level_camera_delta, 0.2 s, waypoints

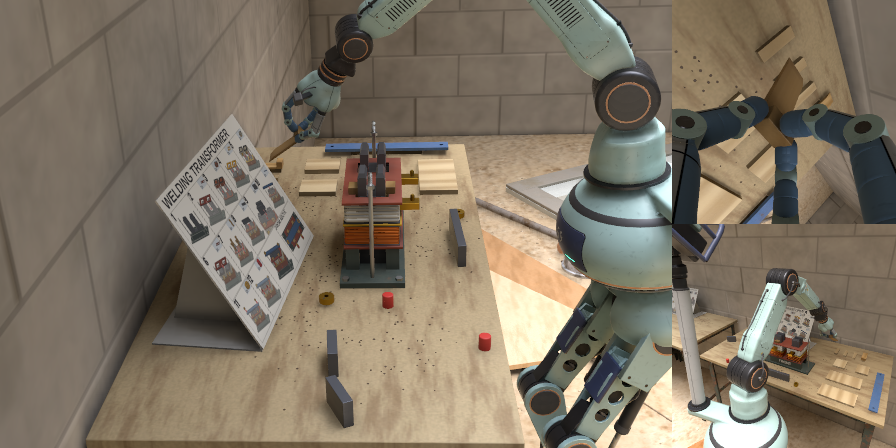R -110 624 1791, -51 82 25, -34 -46 82, 18, tips 0 -21 147, 5 3 140, -20 13 146. Base. Camera 802, -2 43 90, 100 4 0

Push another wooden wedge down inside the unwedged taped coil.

R522461460496510470485t500513494i499499499m511483492 B500500500
